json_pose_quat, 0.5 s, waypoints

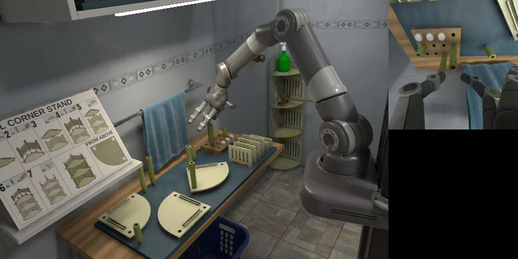R 646 -373 202, 40 -14 -90, 33 94 0, 34, tips 0 -30 175, 30 123 159, 0 27 178, -30 125 157. Base. Camera 100 949 802, 40 -82 -42, -91 -40 -9
{"arm": {"position": [0.646, -0.373, 0.202], "rotation": [0.215, 0.164, 0.962, -0.036], "gripper": 0.034, "thumb": [0.000, -0.030, 0.175], "index": [0.030, 0.123, 0.159], "middle": [0.000, 0.027, 0.178], "ring": [-0.030, 0.125, 0.157]}, "base": [0.000, 0.000, 0.000]}

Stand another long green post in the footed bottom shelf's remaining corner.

{"arm": {"position": [0.647, -0.373, 0.162], "rotation": [0.215, 0.164, 0.962, -0.037], "gripper": 0.027, "thumb": [0.000, -0.026, 0.175], "index": [0.030, 0.125, 0.157], "middle": [0.000, 0.022, 0.178]}}
